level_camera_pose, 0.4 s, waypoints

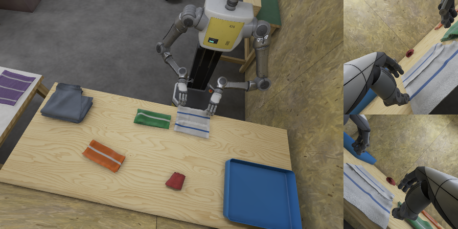R 160 1072 601, -11 73 -68, 4 -68 -73, 54, tips 13 16 134, 24 86 135, 6 86 135, -12 86 131. L 369 1076 536, -9 85 -52, 37 51 77, 53, tips 13 -16 134, 25 -86 135, 7 -85 135, -11 -86 131. Base. Camera 1150, 7 90 42, 100 -8 0
R540768400489573432504432427054t500500500i500500500m500500500r500500500 L592769384491585448537551577053t500500500i500500500m500500500r500500500 B500500500

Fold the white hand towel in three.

R541768402490574434509435425054 L594768393489575434532565569054t500501500 B499500499
